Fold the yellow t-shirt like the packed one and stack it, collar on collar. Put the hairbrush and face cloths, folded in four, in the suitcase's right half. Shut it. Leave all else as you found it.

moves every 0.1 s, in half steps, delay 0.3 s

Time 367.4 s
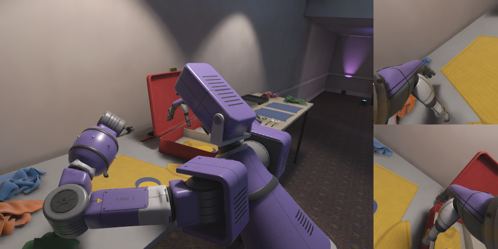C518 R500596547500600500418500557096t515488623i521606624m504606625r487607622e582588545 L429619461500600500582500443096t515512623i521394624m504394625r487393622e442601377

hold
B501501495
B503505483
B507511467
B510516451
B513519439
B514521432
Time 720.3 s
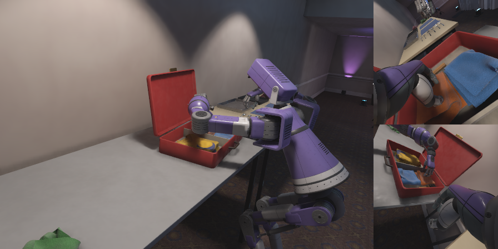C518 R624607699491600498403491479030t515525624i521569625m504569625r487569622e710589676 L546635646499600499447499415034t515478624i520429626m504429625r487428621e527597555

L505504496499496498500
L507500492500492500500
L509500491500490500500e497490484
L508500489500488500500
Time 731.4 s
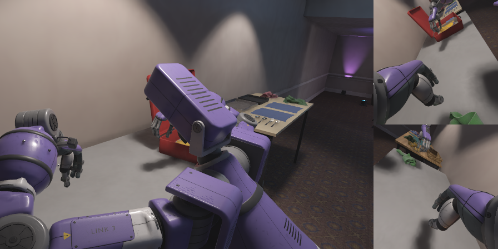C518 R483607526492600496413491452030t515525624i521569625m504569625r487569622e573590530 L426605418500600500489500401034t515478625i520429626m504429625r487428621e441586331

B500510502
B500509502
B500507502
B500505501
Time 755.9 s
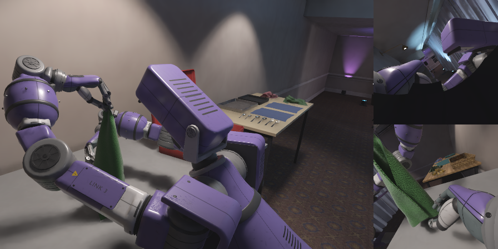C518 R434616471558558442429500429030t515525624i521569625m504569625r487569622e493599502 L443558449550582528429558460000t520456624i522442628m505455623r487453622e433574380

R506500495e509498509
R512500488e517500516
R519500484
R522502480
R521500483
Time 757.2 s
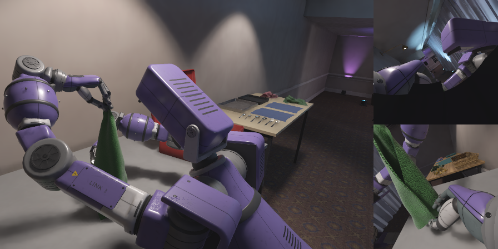C518 R441616465558558442429500429030t515525624i521569625m504569625r487569622e502602509 L443558449550582528429558460000t520456624i522442628m505455623r487453622e433574380

hold
hold
hold
hold
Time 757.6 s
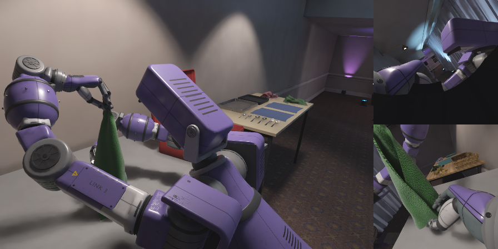C518 R441617465558557442429500429030t515525624i521569625m504569625r487569622e502602509 L443558449550582528429558460000t520456624i522442628m505455623r487453622e433574380

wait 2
R504500500t500504500i500497500m500497500r500496500
R506502499t500506500i500495500m500495500r500495500
R508502498i500495500m500495500r500495500
R508502498t500505500i500495500m500495500r500495500
Rt500504500i500495500m500495500r500495500
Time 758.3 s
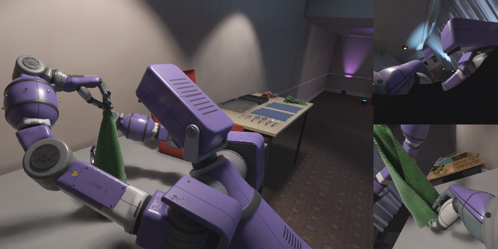C518 R442617465558557442429500429026t515526624i521568625m504568625r487567622e502602509 L443558449550582528429558460000t520456624i522442628m505455623r487453622e433574380

R502500499t500504500i500495500m500495500r500495500
Rt500504500i500494500m500495500r500495500
Rt500504500i500494500m500495500r500494500
Rt500504500i500494500m500495500r500494500
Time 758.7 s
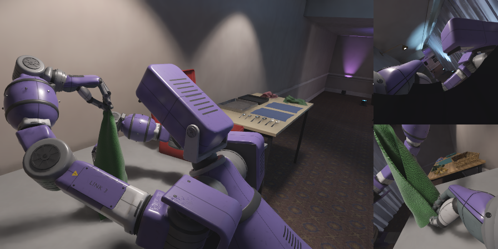C518 R443617465558557442429500429013t515533624i521561626m504561625r487561622e503602510 L443558449550582528429558460000t520456624i522442628m505455623r487453622e433574380

Rt500504500i500494500m500495500r500494500
Rt500505500i500494499m500495500r500494500
Rt500506500i500493498m500495500r501494500
Rt500507499m500494499
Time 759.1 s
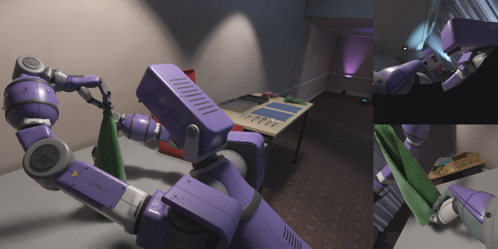C518 R443617465558557442429500429003t515537625i521554626m504555626r487554622e503602510 L443558449550582528429558460000t520456624i522442628m505455623r487453622e433574380

Rt501512496i499492497m500497498
Rt503530486i497482492m501492495
Rt506544474i496473486m501488492
Rt507547470i495470484m501486492
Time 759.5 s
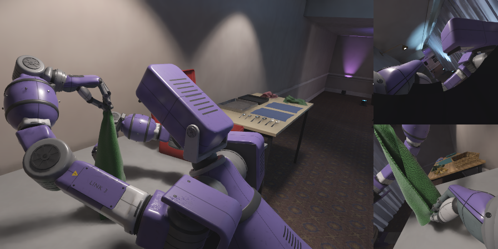C518 R443617465558557442429500429000t515538626i522553626m504550626r488547622e503602510 L443558449550582528429558460000t520456624i522442628m505455623r487453622e433574380

hold
hold
hold
hold
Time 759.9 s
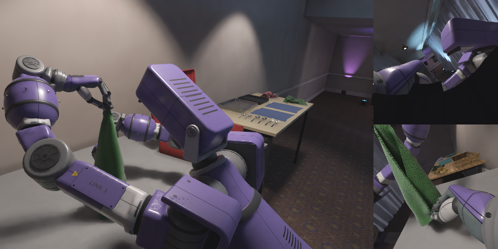C518 R443617465558557442429500429000t515541624i522551626m504549624r488547622e503602510 L443558449550582528429558460000t520456624i522442628m505455623r487453622e433574380

hold
R504498507500506500500 L498500501500494500500
R508496516500514500500 L496500502498488501500
R514492524503522501500 L493500504499480503500
R517488530503526501500 L492500506499476503500
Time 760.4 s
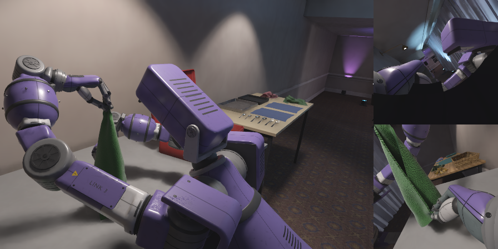C518 R443617465558557442429500430000t515542624i522551626m504547624r488547622e503602510 L443558449550582528429558460000t520456624i522442628m505455623r487453622e433574380

R517486534503530501500e563488534 L491500504499472503500
R517486534503530501500e564486531 L490502507498472501500
R516484532501528502500 L490502507498472501500
R514484533501530502500 L490502507498474501500
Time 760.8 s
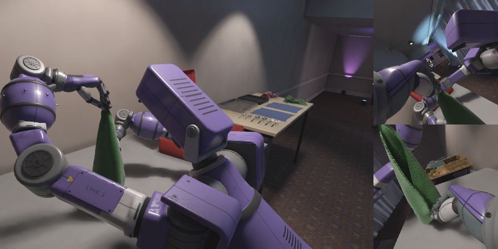C518 R446615470547559434419501442000t515542624i522551626m504547624r488547622e512602515 L441558450544583534435556449000t519456624i522442628m505455623r487453622e432575375

R514482533503530501500 L489500505497474504500
R516482532503528501500 L488500508497472504500
R515480535504528503500 L488500508496472500500e500490469
R516478537505526502500 L487504509494474496500e502488472
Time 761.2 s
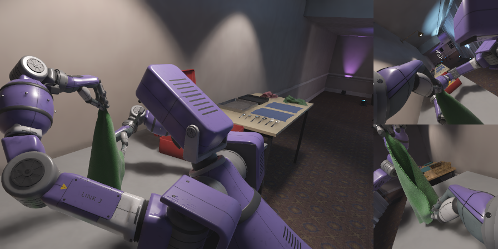C518 R448612477531560426408500461000t515542624i522551626m504547624r488547622e525600521 L438558452536584541446555436000t519456624i522443628m505455623r487453622e430576367

R514476538504524500500e546480507 L485504510490474494500
R514474538506524499500 L486504512489474492500
R514472538506522499500i495470483 L487502511489474492500
R513474540506522499500 L484510512489474492500
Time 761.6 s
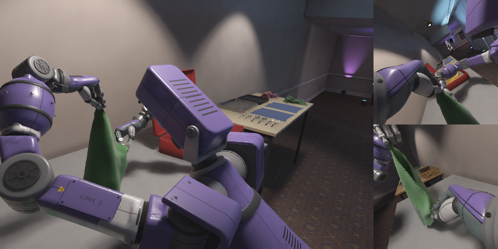C518 R451608484516563424402500480000t515542624i522551626m504546623r488547622e537598524 L435559454528586544460552424000t519456624i522443628m505455623r487453622e430575361

R510470539507522501500 L484508512489476492500
R511470537507522501500 L486506512490476494500
R511470537504522500500 L485506510490476494500
R509468536504524500500 L483508511488474493500
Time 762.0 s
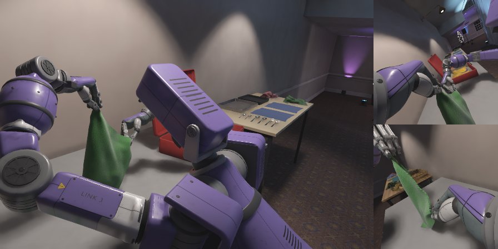C518 R453602492503566425400501497000t515542624i522551626m504546623r488547622e545594524 L432560456525587542478547414000t519456624i522443628m505456623r487453622e431572359

R507470532506524499500 L484508512488474493500
R505470529507522501500 L486510512489474492500
R503470525506520499500 L487508511490474489500
R502472521506518499500 L485508510492476488500
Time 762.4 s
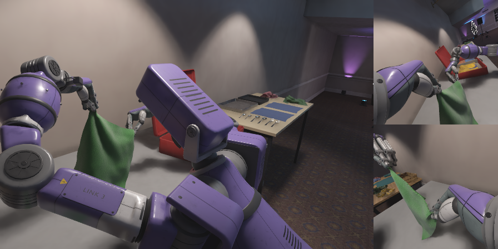C518 R455595500490569429401501514000t515542624i522551626m504545623r488547622e551591524 L429562458523589538497540408000t519456624i522443628m505456622r487453622e432569358

R501472520506518499500 L485508510493476486500
R500474518505516497500m501491495 L487510509495476485500
R497474517505514497500 L487510509495476485500
R497474517505514497500 L487510509495476485500
